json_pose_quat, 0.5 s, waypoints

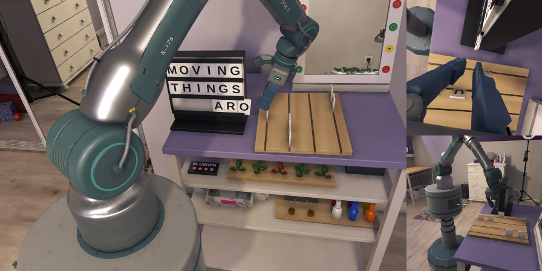R 613 3 96, -11 34 -93, 94 34 1, 18. Camera -179 -437 638, 60 54 -58, 61 -79 -11
{"arm": {"position": [0.613, 0.003, 0.096], "rotation": [0.148, -0.565, -0.804, -0.110], "gripper": 0.018}}

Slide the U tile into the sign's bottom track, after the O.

{"arm": {"position": [0.615, -0.036, 0.117], "rotation": [0.110, -0.770, -0.611, -0.145]}}
